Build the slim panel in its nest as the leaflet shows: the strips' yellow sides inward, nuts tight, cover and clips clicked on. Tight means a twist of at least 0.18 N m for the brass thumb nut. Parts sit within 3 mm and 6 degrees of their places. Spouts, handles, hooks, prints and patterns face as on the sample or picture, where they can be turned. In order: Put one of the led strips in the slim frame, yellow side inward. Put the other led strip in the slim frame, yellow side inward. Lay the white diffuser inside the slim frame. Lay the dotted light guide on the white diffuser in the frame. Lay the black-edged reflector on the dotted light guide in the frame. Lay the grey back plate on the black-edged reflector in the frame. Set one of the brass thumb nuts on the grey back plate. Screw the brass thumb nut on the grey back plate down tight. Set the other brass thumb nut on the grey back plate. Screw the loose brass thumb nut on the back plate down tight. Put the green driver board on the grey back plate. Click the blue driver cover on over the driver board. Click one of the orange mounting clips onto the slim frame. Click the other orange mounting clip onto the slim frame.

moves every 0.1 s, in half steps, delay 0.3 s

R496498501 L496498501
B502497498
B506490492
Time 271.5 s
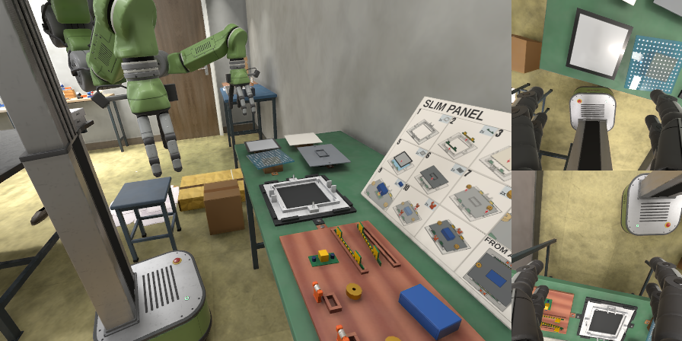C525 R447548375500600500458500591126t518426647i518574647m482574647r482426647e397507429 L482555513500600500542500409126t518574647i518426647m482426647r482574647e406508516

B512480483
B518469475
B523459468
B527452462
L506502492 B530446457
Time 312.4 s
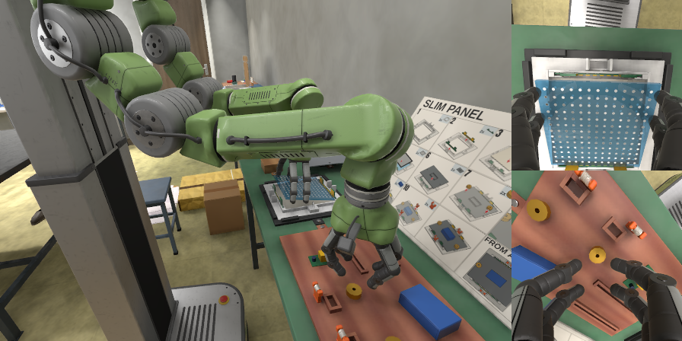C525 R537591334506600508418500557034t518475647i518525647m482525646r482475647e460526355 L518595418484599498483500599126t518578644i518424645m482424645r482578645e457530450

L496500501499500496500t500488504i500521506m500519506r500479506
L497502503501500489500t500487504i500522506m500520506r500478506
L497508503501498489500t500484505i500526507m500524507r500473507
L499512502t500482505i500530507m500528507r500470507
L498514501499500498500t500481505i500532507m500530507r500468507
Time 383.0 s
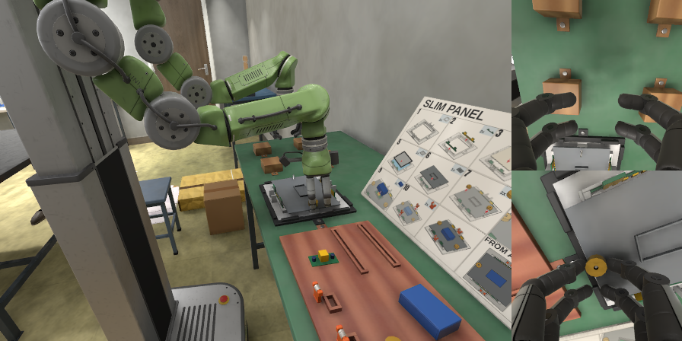C525 R534596397508600496527501596022t518480647i518519647m482512645r482486645e457529372 L523580485500600500598500519045t519530630i518470630m482470630r482530630e449530467

R483498492500614500500t500507498i499489497m500497499r500503499
R484498496500598500500i499490497m500499500
R487498498500574500500i499490497
R493498498500542500500t501505498i499491497m500501501r500499501
R496500499t501504499i499492498m500503502r500497502
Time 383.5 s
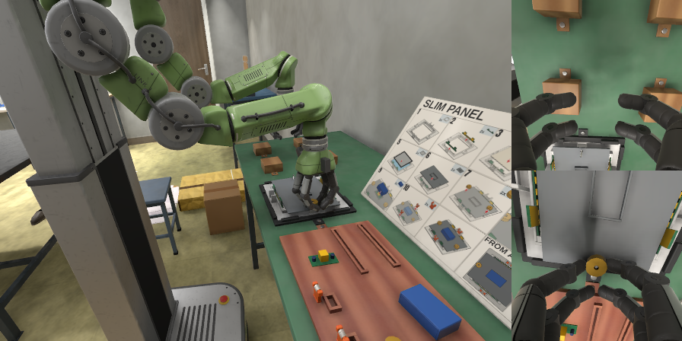C525 R531596394502600491594501534021t518481646i518518647m482509643r482490644e458530372 L523580485500600500598500519045t519530630i518470630m482470630r482530630e449530467

Rt500503499i499494498m500504502r500495502
Rt500502499i499495498m500504501
Ri499496499
R499498498500494500500t500501500i500498500m500499500r500501500
R500498500500484500500t500499500i500500501
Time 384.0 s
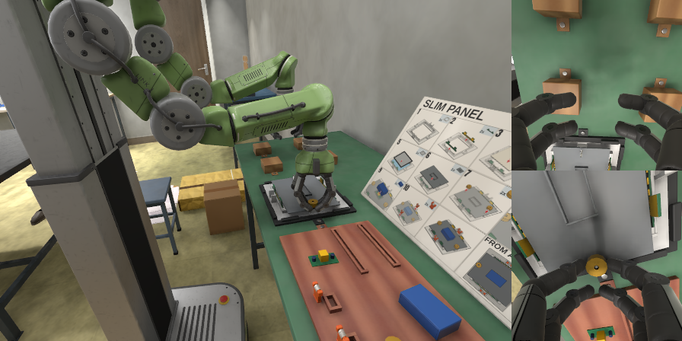C525 R530596394498600491599501489022t519481647i518519647m482510645r482488645e459530372 L523580485500600500598500519045t519530630i518470630m482470630r482530630e449530467

R504498499500462500500t500499500i500501500m500499499r500501499
R506496500500440500500t500498500i500502500m500501500r500499500
R509496504500414500500t500497500i500502499m500503500r500498500
R512494507500392500500t500494500i500505500m500508501r500492501
R512496507500382500500t500497500i500504500m500511501r500490501
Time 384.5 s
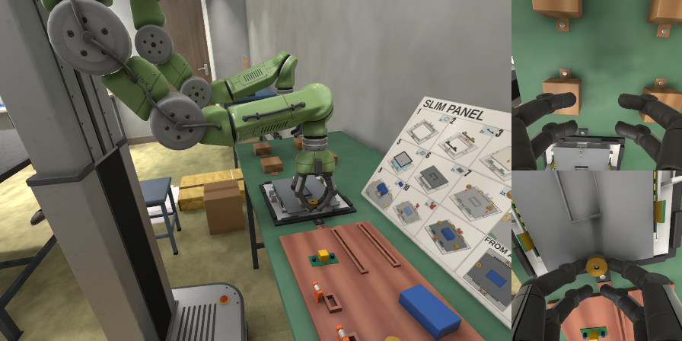C525 R530596394499600491600501503025t519480647i518520647m482511645r482487645e459530372 L523580485500600500598500519045t519530630i518470630m482470630r482530630e449530467

R509498510500380500500i500503500m500510501
R506500513500380500500r500495501
R504498515502380499500r500497501
R500498515502380499500m500502501
R496500514500380500500
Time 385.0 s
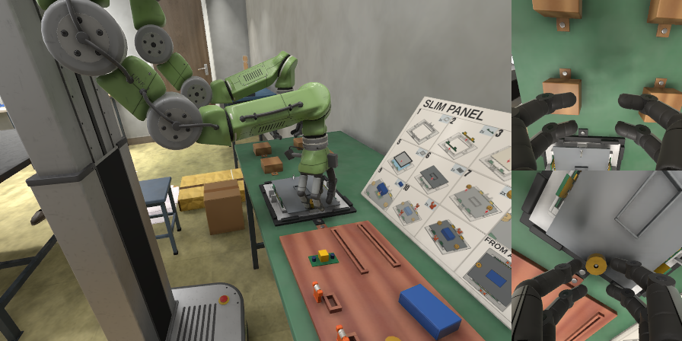C525 R533596395506600493565502576034t519475647i518525647m482520646r482479646e457530372 L523580485500600500598500519045t519530630i518470630m482470630r482530630e449530467

R494498514500380500500
R489498514500380500500
R486498510500380500500
R486500508500380500500
R485498504500380500500
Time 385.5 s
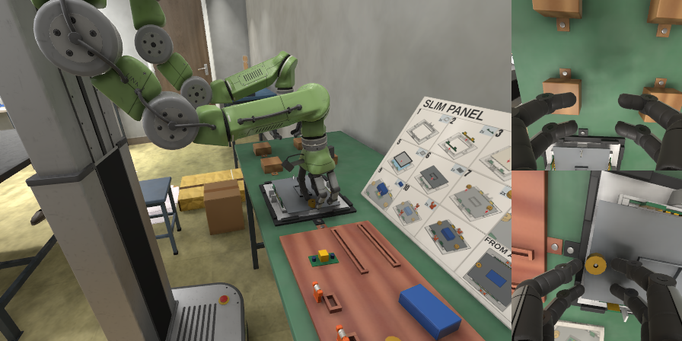C525 R534596400508600504451501587034t519475647i518525647m482525647r482476647e456529371 L523580485500600500598500519045t519530630i518470630m482470630r482530630e449530467

R482498501500380500500
R480500497500380500500
R482500495500380500500
R485498492500380500500
R486498487500378500500
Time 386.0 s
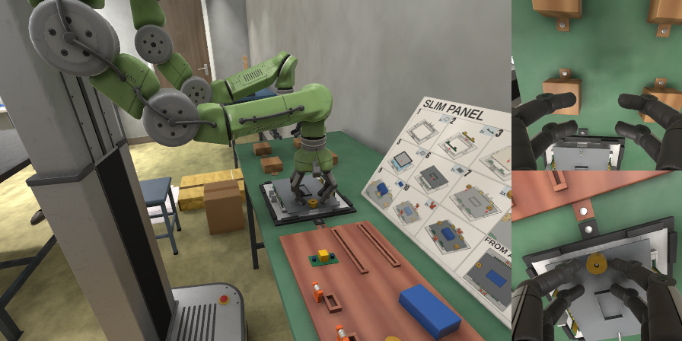C525 R530596402500600509400501497034t519475647i518525647m482525647r482476647e457527371 L523580485500600500598500519045t519530630i518470630m482470630r482530630e449530467

R490498486500380500500
R493498483500380500500
R495500483501380502500
R497500484500380500500
R502500485500380500500
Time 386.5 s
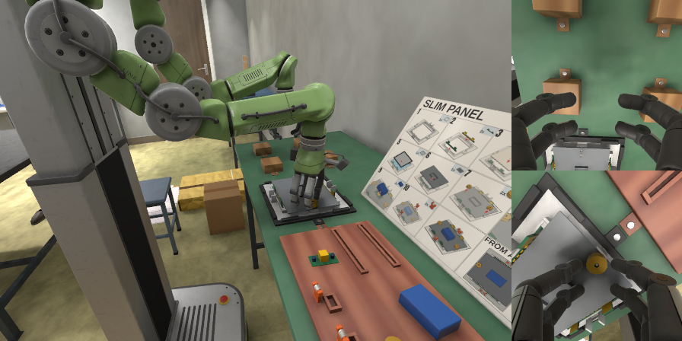C525 R526596400493600505448501414034t519475647i518525647m482525647r482476647e458525372 L523580485500600500598500519045t519530630i518470630m482470630r482530630e449530467

R506502484500382500500
R507502488500400500500
R506502492500424500500
R503500495500458500500
R499498498500486500500
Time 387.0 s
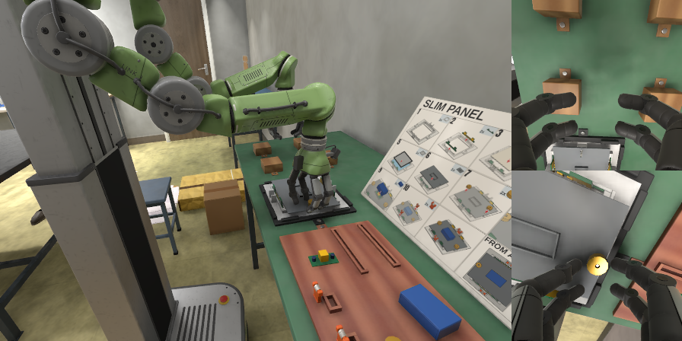C525 R527596396492600495561501421034t519475647i518525647m482525647r482476647e460522373 L523580485500600500598500519045t519530630i518470630m482470630r482530630e449530467

R498500499500498500500
hold
Rt500503500i500496500m500496500r500503500
R498498501500504500500t500505500i500494500m500494500r500506500
R498498501500508500500t500505500m500494500
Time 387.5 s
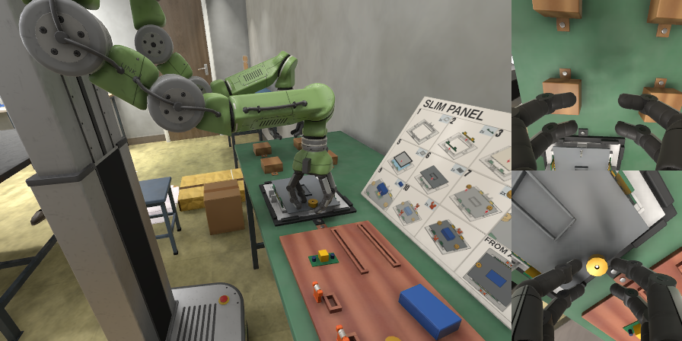C525 R528596395494600493585501447034t519475647i518525647m482525647r482476647e460522373 L523580485500600500598500519045t519530630i518470630m482470630r482530630e449530467

R496498501500518500500t500501499i500498499m500498499r500502499
R494498502500532500500t500508498i500488496m500488496r500511496
R493498504500554500500t500514495i500478492m500479492r500520492
R492500507500576500500t500519492i500472487m500474488r500526488
R491500511499596498500i500472487r500519491
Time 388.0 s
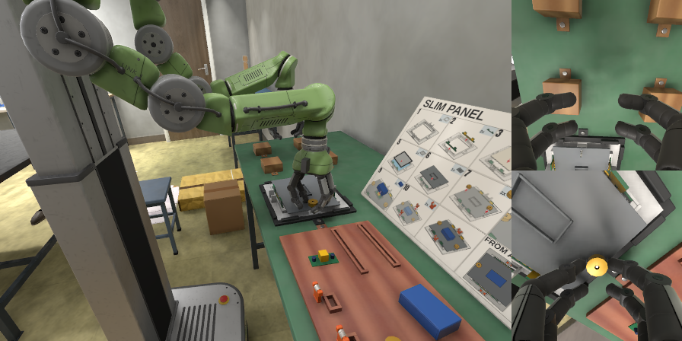C525 R527596395493600493581501442025t519480646i518521647m482519647r482481647e460522373 L523580485500600500598500519045t519530630i518470630m482470630r482530630e449530467

R491498513499610498500t500514494i500477490m500491496r500509496
R494498514502616499500t500510496i500482493m500496498r500504498
R496498516502616499500t500507497i500486495m500499500r500501500
R501498516500616500500t500506498i500489496m500502501r500498501
R504498515500616500500t500506498i500490497m500502501r500498501
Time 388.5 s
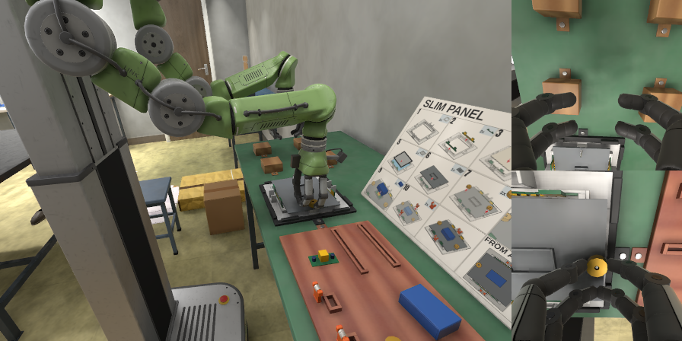C525 R526596397491600498521500402020t519483645i518518646m482505642r482494641e460524372 L523580485500600500598500519045t519530630i518470630m482470630r482530630e449530467

R508498512500618500500
R509498510500618500500
R512498507499616498500
R514498504499616498500
R515498500500616500500
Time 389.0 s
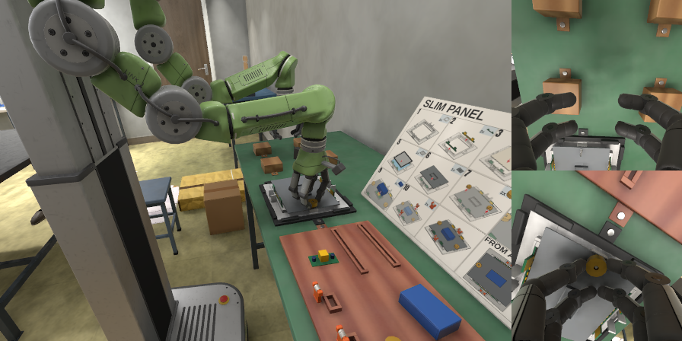C525 R528596402495600508418501443021t519481646i518518646m482508643r482492643e458526372 L523580485500600500598500519045t519530630i518470630m482470630r482530630e449530467

R516498497502616499500
R515498494499618498500
R512498490499618498500
R509498487500616500500t500506498m500501500r500499500
R506498486500616500500i500491497r500499501
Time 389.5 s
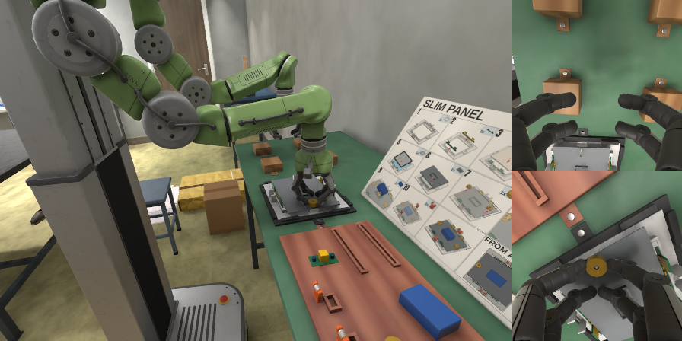C525 R532596402505600508410501544021t519481646i518519646m482508643r482492643e456529371 L523580485500600500598500519045t519530630i518470630m482470630r482530630e449530467

R504498484500618500500
R499498484500616500500i500490496
R497498482500618500500
R493498483499618498500
R490498486499616498500
